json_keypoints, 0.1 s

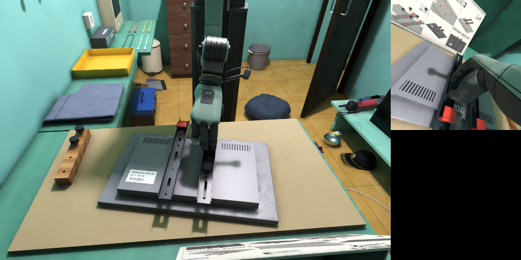R 568 71 105, 0 0 -100, 100 -5 0, 20, tips 19 35 149, 31 74 150, 8 75 150, -13 49 79. Base. Camera 1128 142 595, -76 -16 -62, -20 98 -1
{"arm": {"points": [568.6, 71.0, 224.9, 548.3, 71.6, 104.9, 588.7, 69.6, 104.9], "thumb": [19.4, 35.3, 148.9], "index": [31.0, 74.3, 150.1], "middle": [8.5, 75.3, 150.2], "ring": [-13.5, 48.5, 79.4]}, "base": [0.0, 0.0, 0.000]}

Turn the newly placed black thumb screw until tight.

{"arm": {"points": [568.7, 71.0, 224.8, 556.2, 72.1, 104.8, 580.8, 69.1, 104.8], "thumb": [20.4, 47.3, 145.9], "index": [30.1, 68.3, 148.1], "middle": [7.5, 70.3, 148.1], "ring": [-13.5, 48.5, 78.4]}, "base": [0.1, 0.0, 0.000]}
